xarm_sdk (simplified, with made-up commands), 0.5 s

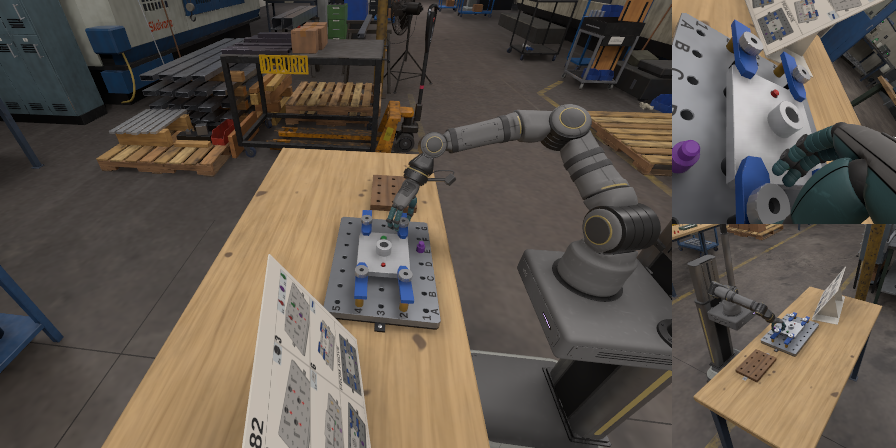R 518 -89 82, 0 0 -100, 65 76 0, 45, tips 13 8 105, 20 65 105, 6 66 105. Base. Camera 598 641 633, 11 -78 -61, -99 -13 -1
arm.set_servo_cartesian([518.3, -88.9, 82.1, 179.9, 0.1, 139.8])
arm.set_gripper_position(470)
arm.move_thumb(13.3, 8.3, 104.7)
arm.move_index(19.8, 65.3, 105.0)
arm.move_middle(5.5, 65.6, 105.2)
base.move(0.0, 0.0, 0.0)

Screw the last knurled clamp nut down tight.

arm.set_servo_cartesian([513.6, -93.5, 82.4, 179.9, 0.1, 139.8])
arm.set_gripper_position(419)
arm.move_thumb(12.7, 12.7, 104.6)
arm.move_index(19.8, 65.2, 105.0)
arm.move_middle(5.5, 65.7, 105.2)
base.move(0.2, -0.1, 0.0)
